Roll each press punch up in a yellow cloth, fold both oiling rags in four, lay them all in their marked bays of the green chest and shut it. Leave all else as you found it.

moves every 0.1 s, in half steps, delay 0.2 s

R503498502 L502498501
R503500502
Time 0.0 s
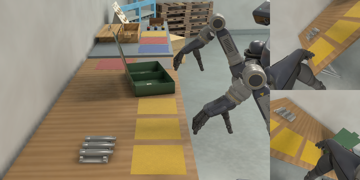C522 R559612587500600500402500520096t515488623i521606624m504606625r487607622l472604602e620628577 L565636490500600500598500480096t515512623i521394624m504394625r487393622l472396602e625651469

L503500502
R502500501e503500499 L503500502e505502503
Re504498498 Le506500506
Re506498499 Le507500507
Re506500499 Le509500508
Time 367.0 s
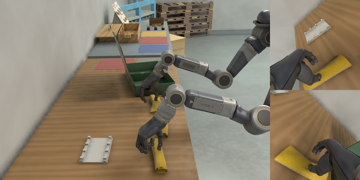C522 R514664619510599500401510503038t515520624i524573625m506573625r490540566l479539559e607639622 L512661500514599500599486502036t515479624i524428626m506428625r490460566l478461560e605627488

hold
hold
hold
R503500502t498499500i500502500m500502500 L503488502t500502500i500498500m500498500
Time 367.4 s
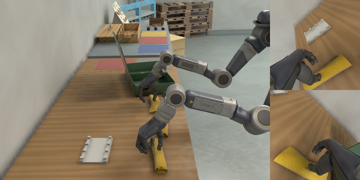C522 R513664620510599500401510503036t516522624i524573625m506573625r490540566l479539559e606638622 L511661500514599500599486502036t515479624i524428626m506428625r490460566l478461560e605627488

R503492502t498493500i500507500m500507500 L505474503501502503500t500507500i500493500m500493500
R505478503t499491500 L507460507e499486490
R506464502t500493500m500504500 L512452511499502504500
R510454499499498504500t501497500 L523448523499506504500
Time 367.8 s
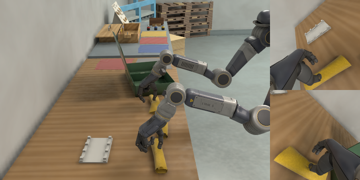C522 R513663620511599500401511503044t514518625i524577625m506577625r490540566l479539559e606638622 L512657500513599501599487501044t515483625i524424626m506423625r490460566l478461560e605626486

R517452499t501500500 L534452539499508504500
R530454498499496502500 L542462552499508504500
R542456499501494503500 L548474558501510503500
R552464498501492503500 L548480561501510503500
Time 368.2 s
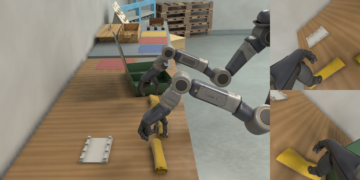C522 R516653620508600500400508502051t515514624i524579625m506579625r490540566l479539559e606637621 L517647506509600499600491497049t515485624i524421626m506421625r490460566l478461560e607627485

R557470497498492503500 L548482561501510503500
R558474496499492502500 L548482561501510503500e506510502
R560474497501492503500 L550482562502510501500
R560476497501492503500 L548482561502510501500
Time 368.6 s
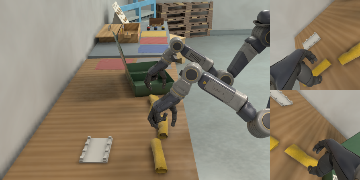C522 R527646619505600500400505496050t515514624i524579625m506579625r490540566l479539559e610642621 L527643519506600499599494490049t515485624i524421626m506421625r490460566l478461560e609631486

R558476496499492502500 L548482561501510503500
R557476497499492502500 L550482562501510503500
R557476497499492502500 L550480562501510503500
R553478497499492502500 L548482558501510503500
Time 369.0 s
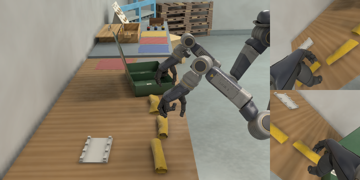C522 R539640618503600500401503490050t515514624i524579625m506579625r490540566l479539559e615646621 L537639533504600499598496482049t515485624i524421626m506421625r490460566l478461560e609633488

R547480498499494502500 L544484556501510503500e491498511
R540484498500494500500 L540484551502508501500
R536486497500494500500 L536486543502506501500
R530486498 L530490537502506501500
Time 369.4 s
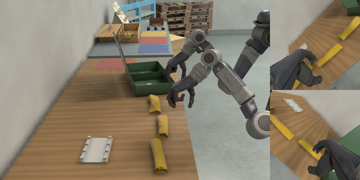C522 R550636617501600500401501485050t515514624i524579625m506579625r490540566l479539559e617648621 L547635545501600499597499475049t515485624i524421626m506421625r490460566l478461560e607633491

R526488498500496500500 L525490531500506500500
R520492499 L519492522499504502500
R514494500499498502500 L513494516
L509496508500502500500
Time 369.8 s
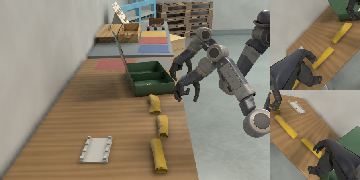C522 R556633616500600500402500482050t515514624i524579625m506579625r490540566l479539559e618648621 L553633553500600500596500471049t515485624i524421626m506421625r490460566l478461560e605633494

R504498501500500500500 L503498502
hold
hold
hold
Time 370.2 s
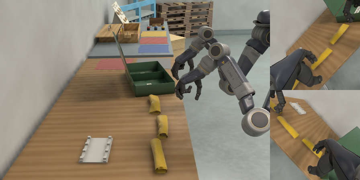C522 R557633616500600500402500481050t515514624i524579625m506579625r490540566l479539559e618648621 L554633554500600500595500470049t515485624i524421626m506421625r490460566l478461560e605633494

R502500501
B500498500
B501493500
B502486500
B504478500
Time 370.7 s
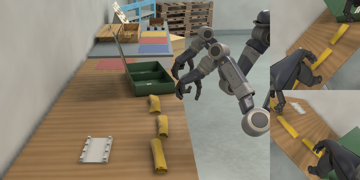C522 R557633617500600500402500481050t515514624i524579625m506579625r490540566l479539559e618648622 L554633555500600500595500470049t515485624i524421626m506421625r490460566l478461560e605633495

B505470500
B506463500
B507457500
L503498502 B508452500
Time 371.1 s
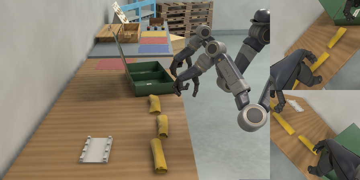C522 R556633630500600500402500481050t515514624i524579625m506579625r490540566l479539559e617648635 L553633568500600500595500470049t515485624i524421626m506421625r490460566l478461560e603633508

B508447501
B509442501
B510438500
B511434500
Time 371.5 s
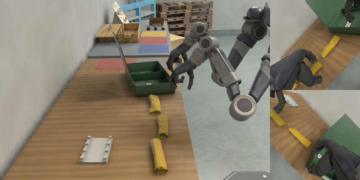C522 R554633653500600500402500481050t515514624i524579625m506579625r490540566l479539559e615648658 L551633591500600500596500470049t515485624i524421626m506421625r490460566l478461560e602633531

B511432500
B511431500
B511430500
B511430500
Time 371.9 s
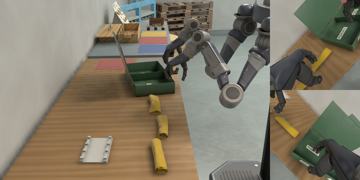C522 R550633683500600500402500481050t515514624i524579625m506579625r490540566l479539559e612648688 L547633621500600500596500470049t515485624i524421626m506421625r490460566l478461560e599633561

B511432500
B511434500
B510436501
B509439501
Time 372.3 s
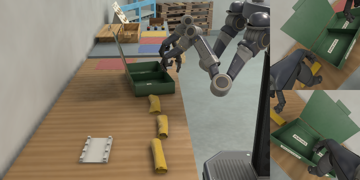C522 R548633713500600500402500481050t515514624i524579625m506579625r490540566l479539559e609648718 L545633652500600500596500470049t515485624i524421626m506421625r490460566l478461560e596633591

B509443500
B508448500
B507454500
B506461500
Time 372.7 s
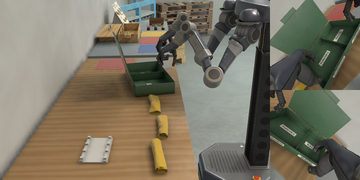C522 R545633739500600500402500481050t515514624i524579625m506579625r490540566l479539559e606648743 L542633677500600499596500471049t515485624i524421626m506421625r490460566l478461560e593633617

B506467500
B505474500
B503481500
B502488500
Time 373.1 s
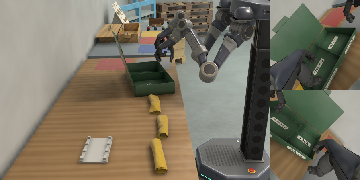C522 R544633754500600500402500481050t515514624i524579625m506579625r490540566l479539559e605648759 L541633692500600499596500471049t515485624i524421626m506421625r490460566l478461560e592633632

hold
hold
hold
hold
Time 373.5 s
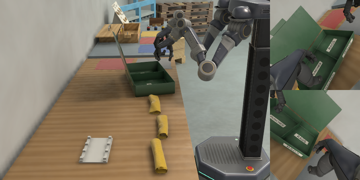C522 R543633757500600500402500481050t515514624i524579625m506579625r490540566l479539559e604648762 L540633695500600499596500471049t515485624i524421626m506421625r490460566l478461560e591633635

hold
hold
hold
hold
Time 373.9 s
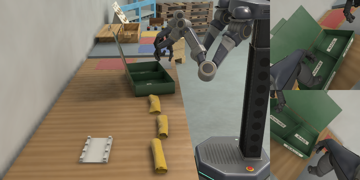C522 R543633757500600500402500481050t515514624i524579625m506579625r490540566l479539559e604648762 L540633695500600500596500471049t515485624i524421626m506421625r490460566l478461560e591633635

hold
B501497500
B502488500
B504476500
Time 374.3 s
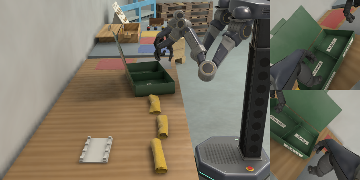C522 R543633757500600500402500481050t515514624i524579625m506579625r490540566l479539559e604648762 L540633695500600500596500471049t515485624i524421626m506421625r490460566l478461560e591633635

B506465500
B508455500
B509447500
B510441500
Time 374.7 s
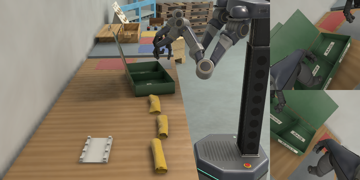C522 R541633771500600500402500481050t515514624i524579625m506579625r490540566l479539559e603648777 L539633709500600500596500471049t515485624i524421626m506421625r490460566l478461560e589633650

B511438500
B511436500
B510438500
B510441500
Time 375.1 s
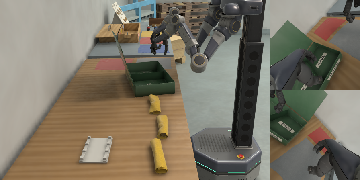C522 R538633802500600500402500481050t515514624i524579625m506579625r490540566l479539559e600648804 L535633740500600500596500471049t515485624i524421626m506421625r490460566l478461560e587633677

B509447500
B507455500
B506464500
B505475500
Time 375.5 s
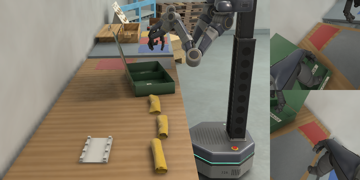C522 R536633823500600499402500481050t515514624i524579625m506579625r490540566l479539559e597648827 L533633761500600499596500471049t515485624i524421626m506421625r490460566l478461560e584633701

B502487500
hold
hold
hold
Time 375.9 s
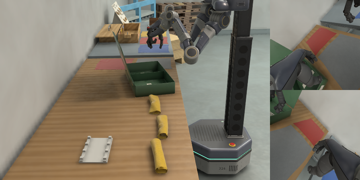C522 R535633830500600500402500481050t515514624i524579625m506579625r490540566l479539559e596648834 L532633768500600499596500471049t515485624i524421626m506421625r490460566l478461560e584633708

hold
hold
hold
hold
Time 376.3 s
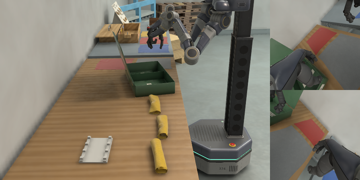C522 R535633829500600500402500481050t515514624i524579625m506579625r490540566l479539559e596648834 L532633767500600500596500471049t515485624i524421626m506421625r490460566l478461560e583633707

hold
B499499500
B492494500
B480486500
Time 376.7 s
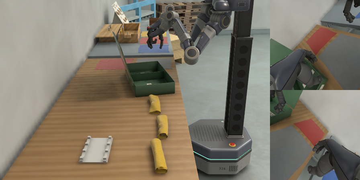C522 R535633829500600500402500481050t515514624i524579625m506579625r490540566l479539559e596648834 L532633767500600500596500471049t515485624i524421626m506421625r490460566l478461560e584633708

B470478501
B466474501
B469477500
B478484500
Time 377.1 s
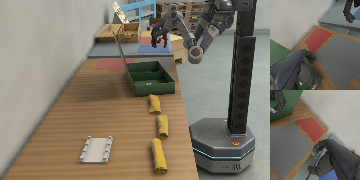C522 R548632837500600500402500481050t515514624i524579625m506579625r490540566l479539559e608648842 L545633775500600500596500471049t515485624i524421626m506421625r490460566l478461560e595633715

hold
hold
hold
hold
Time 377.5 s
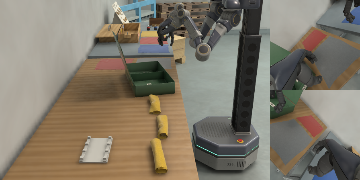C522 R553633841500600500402500481050t515514624i524579625m506579625r490540566l479539559e614648846 L550633779500600499596500471049t515485624i524421626m506421625r490460566l478461560e601633719

hold
hold
hold
hold
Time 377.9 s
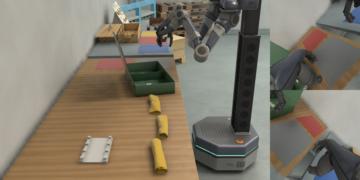C522 R553633841500600500402500481050t515514624i524579625m506579625r490540566l479539559e614648846 L550633779500600500596500471049t515485624i524421626m506421625r490460566l478461560e601633719

R497508493t500498500i500501500m500502500
R499516487t500495500i500505500m500505500
R500524478501502503500
R497532472
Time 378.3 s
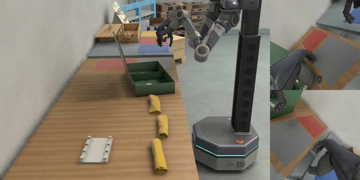C522 R552635839500600500402500481054t515513624i524581625m506581625r490540566l479539559e615649845 L550633779500600500596500471049t515485624i524421626m506421625r490460566l478461560e601633719

R493542464499502502500
R491550460498502503500
R491554456499502504500
R491554456499502504500
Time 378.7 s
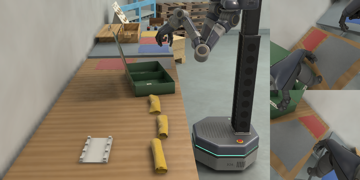C522 R550644832498600500402498482060t515510624i524584625m506584625r490540566l479539559e623654845 L550633779500600500596500471049t515485624i524421626m506421625r490460566l478461560e601633719

R490554457499502504500
R492552461499502504500
R496548471
R497546479499502502500
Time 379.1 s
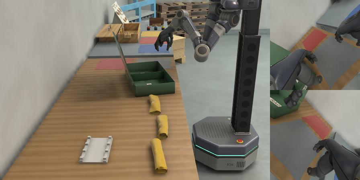C522 R548656822496600500401496484060t515510624i524584625m506584625r490540566l479539559e631657846 L550633779500600500596500471049t515485624i524421626m506421625r490460566l478461560e601633719

R499540487
R501532491
R503524495
R504516498
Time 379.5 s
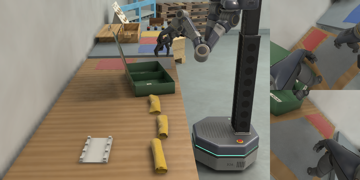C522 R547665818495600499401495485060t515510624i524584625m506584625r490540566l479539559e635659847 L550633779500600500596500471049t515485624i524421626m506421625r490460566l478461560e601633719

R503508499
hold
hold
hold
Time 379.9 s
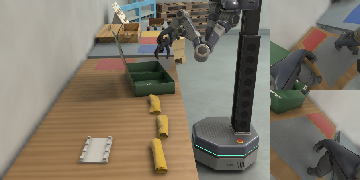C522 R547667818495600499401495485060t515510624i524584625m506584625r490540566l479539559e636659848 L550633779500600500596500471049t515485624i524421626m506421625r490460566l478461560e601633719

hold
hold
R501496503
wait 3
R502502501
hold
R503504499
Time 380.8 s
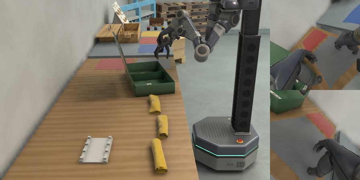C522 R547667818495600499401495485060t515510624i524584625m506584625r490540566l479539559e636659847 L550633779500600500596500471049t515485624i524421626m506421625r490460566l478461560e601633719

R503506499
R502508501
R502506501
R503506502
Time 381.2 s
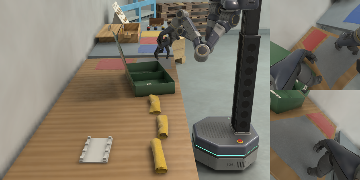C522 R547668818495600499401495485060t515510624i524584625m506584625r490540566l479539559e637659848 L550633779500600500596500471049t515485624i524421626m506421625r490460566l478461560e601633719

R503504502
R502504501
hold
hold
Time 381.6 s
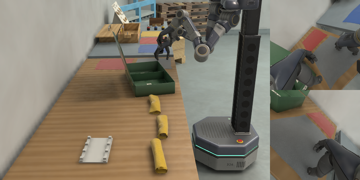C522 R547669818495600499401495485060t515510624i524584625m506584625r490540566l479539559e637659848 L550633779500600500596500471049t515485624i524421626m506421625r490460566l478461560e601633719

R503506502501500498500
R505506503501500496500
R507506504500500493500t501499500
R507506507501500491500
R512504511t500497500
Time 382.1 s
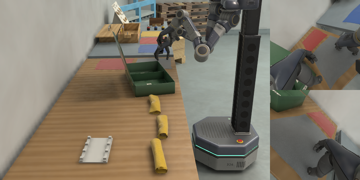C522 R548669818497600499401497485059t515511624i524584625m506584625r490540566l479539559e636659848 L550633779500600500596500471049t515485624i524421626m506421625r490460566l478461560e601633719

R517504514
R520504516t500499500
R520504516
R520504516t499500500
